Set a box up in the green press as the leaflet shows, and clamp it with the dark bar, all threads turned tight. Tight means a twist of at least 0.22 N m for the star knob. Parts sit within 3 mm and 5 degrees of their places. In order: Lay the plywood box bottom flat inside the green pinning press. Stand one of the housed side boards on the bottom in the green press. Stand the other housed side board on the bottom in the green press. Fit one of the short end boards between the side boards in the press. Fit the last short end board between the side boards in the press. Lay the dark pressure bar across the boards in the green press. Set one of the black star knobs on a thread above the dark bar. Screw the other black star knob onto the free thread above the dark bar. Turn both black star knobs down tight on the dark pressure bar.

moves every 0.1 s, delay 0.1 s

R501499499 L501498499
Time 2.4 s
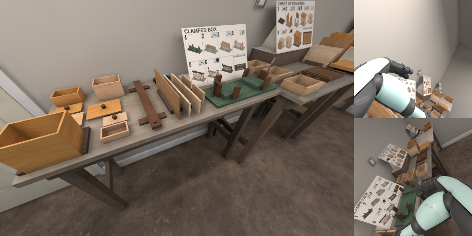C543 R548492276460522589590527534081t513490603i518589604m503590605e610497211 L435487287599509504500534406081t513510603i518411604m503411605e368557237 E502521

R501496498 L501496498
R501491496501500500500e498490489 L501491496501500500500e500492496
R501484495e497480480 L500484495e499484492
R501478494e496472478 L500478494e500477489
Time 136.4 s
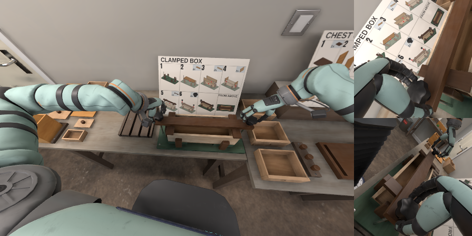C554 R572598316500600500400500508044t513512604i518568605m503568605e626564252 L480598322500600500444500417046t514491604i518432605m503432605e391556301 E512548

hold
hold
R495499498 L500499499
R491499496
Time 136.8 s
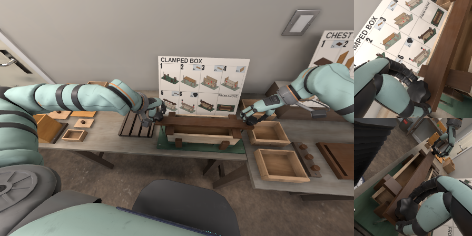C554 R572598316500600500400500508044t513511604i518568605m503568605e627563252 L480598322500600500444500417045t513489605i518432605m503432605e391555301 E512548

R488499489
R485499484
R479498489500499500500
R476498498t501507500
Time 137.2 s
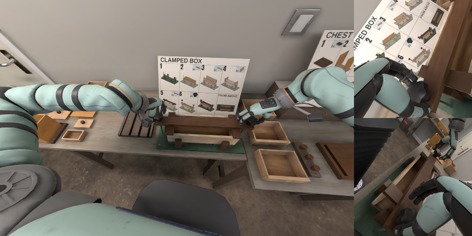C554 R567598312500600500400500508050t512505604i518568605m503568605e627564251 L480598322500600500444500417045t513489605i518432605m503432605e391556301 E512548

R479498511t499509500
R486499519t497509500
R494499517t493506500
R500500511t492501500
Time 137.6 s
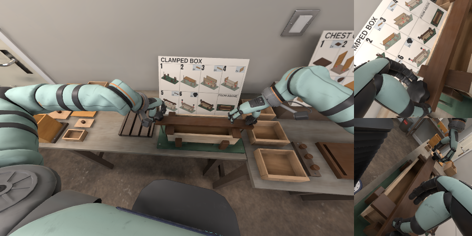C554 R559598316500600500400500508041t519514604i518568605m503568605e624565258 L480598323500600500444500417045t513489605i518432605m503432605e392556302 E512548

R498500506t492498500
R496500505t494496500
R505498510t499495500
R518498515501500500500t502496500
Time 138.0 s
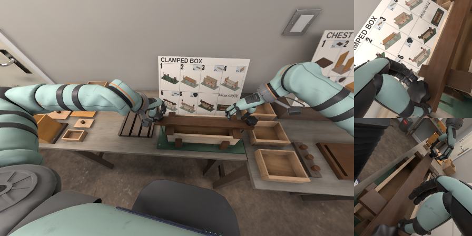C554 R558599319500600499400500507040t510515604i518568605m503568605e621566261 L480598322500600500444500417045t513489605i518432605m503432605e391556301 E512548

R526498509
R529499497
R523499482t501499500
R514498474
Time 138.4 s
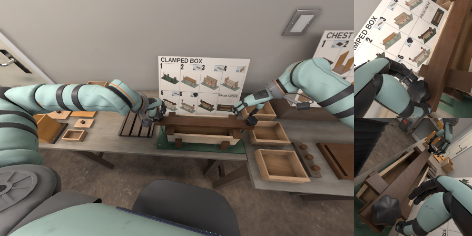C555 R569599321500600500400500507044t512511604i518568605m503568605e625564256 L480598322500600500444500417045t513489605i518432605m503432605e391556300 E512548

R506498482
R501499493
hold
hold
